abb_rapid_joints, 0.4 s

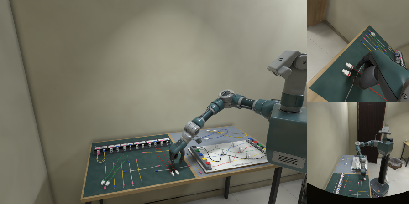R joints 91 27 -116 96 71 -30 26, 542 57 66, 0 1 -100, 56 83 1, 13, tips 15 27 124, 15 66 125, 7 44 74, -10 40 66, -21 39 60. Torso joints 698. Base. Camera 89 929 745, 55 -78 -29, -82 -57 -2
MoveAbsJ [91.4,26.7,-115.6,96.2,71.0,-29.6,26.3], vmax, fine, tool0;
g_MoveTo 13.4;
Set_thumb [15.3,26.7,124.1];
Set_index [15.2,66.2,125.3];
Set_middle [6.5,43.9,74.2];
Set_ring [-9.6,40.5,66.4];
Set_little [-21.0,39.2,59.5];
Set_torso [697.6];
Set_base [0.0,0.0,0.0];

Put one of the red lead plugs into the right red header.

MoveAbsJ [88.0,25.9,-115.6,94.9,66.2,-29.2,29.4], vmax, fine, tool0;
Set_thumb [15.7,26.3,124.5];
Set_index [15.0,66.8,125.8];
Set_middle [6.5,44.0,74.3];
Set_little [-20.7,39.2,59.5];
Set_base [0.1,0.1,0.0];
